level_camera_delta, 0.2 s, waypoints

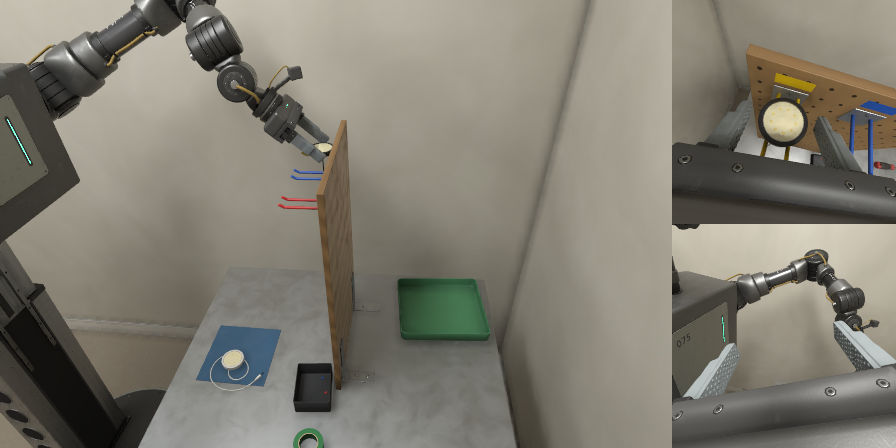R -473 153 518, 4 12 99, 91 -41 2, 110. L -57 397 834, 73 69 -6, -8 0 -100, 74. Base. Camera 1648, -4 58 81, 100 6 0

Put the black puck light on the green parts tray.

R500500500 L500500501500500500460
